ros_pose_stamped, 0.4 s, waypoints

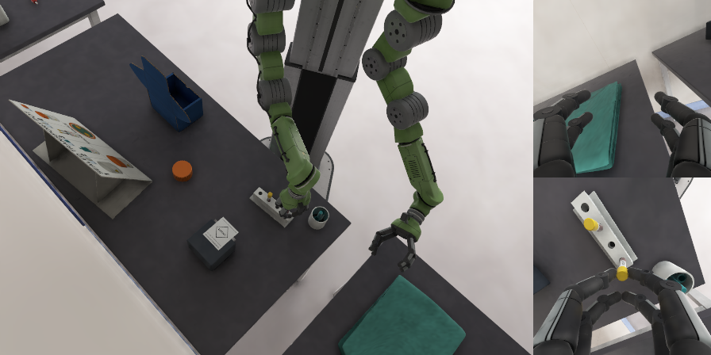R 482 20 112, 1 0 -100, -51 86 -1, 11, tips 18 -13 147, 18 14 147, -18 6 144, -18 -8 144. L 558 359 121, 90 -38 -22, -44 -78 -45, 89, tips 18 53 146, 18 -52 147, -18 -52 147, -18 52 147. Base. Camera 1041 -38 1372, -46 -3 -89, -24 97 9
right_pose: {position: {x: 0.4817, y: 0.0198, z: 0.1119}, orientation: {x: -0.267, y: 0.964, z: -0.003, w: 0.003}}
right_gripper: {position: 0.0114}
right_thumb: {thumb_x: 0.0184, thumb_y: -0.0130, thumb_z: 0.1469}
right_index: {index_x: 0.0184, index_y: 0.0144, index_z: 0.1469}
right_middle: {middle_x: -0.0184, middle_y: 0.0062, middle_z: 0.1439}
right_ring: {ring_x: -0.0184, ring_y: -0.0081, ring_z: 0.1439}
left_pose: {position: {x: 0.5583, y: 0.3586, z: 0.1214}, orientation: {x: -0.705, y: 0.332, z: -0.626, w: 0.027}}
left_gripper: {position: 0.0894}
left_thumb: {thumb_x: 0.0184, thumb_y: 0.0530, thumb_z: 0.1465}
left_index: {index_x: 0.0184, index_y: -0.0524, index_z: 0.1469}
left_middle: {middle_x: -0.0184, middle_y: -0.0524, middle_z: 0.1469}
left_ring: {ring_x: -0.0184, ring_y: 0.0524, ring_z: 0.1469}
base: {forward: 0.0000, left: 0.0000, turn_left: 0.000}

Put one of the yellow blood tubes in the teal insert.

right_pose: {position: {x: 0.4703, y: 0.0449, z: 0.1804}, orientation: {x: -0.173, y: 0.985, z: 0.009, w: 0.004}}
right_gripper: {position: 0.0000}
right_thumb: {thumb_x: 0.0184, thumb_y: -0.0094, thumb_z: 0.1449}
right_index: {index_x: 0.0184, index_y: 0.0101, index_z: 0.1455}
right_middle: {middle_x: -0.0184, middle_y: 0.0106, middle_z: 0.1455}
right_ring: {ring_x: -0.0184, ring_y: -0.0127, ring_z: 0.1458}
left_pose: {position: {x: 0.5582, y: 0.3587, z: 0.1215}, orientation: {x: -0.705, y: 0.333, z: -0.626, w: 0.027}}
left_gripper: {position: 0.0896}
left_thumb: {thumb_x: 0.0184, thumb_y: 0.0538, thumb_z: 0.1467}
left_index: {index_x: 0.0184, index_y: -0.0526, index_z: 0.1469}
left_middle: {middle_x: -0.0184, middle_y: -0.0526, middle_z: 0.1469}
left_ring: {ring_x: -0.0184, ring_y: 0.0526, ring_z: 0.1469}
base: {forward: 0.0001, left: 0.0000, turn_left: 0.000}
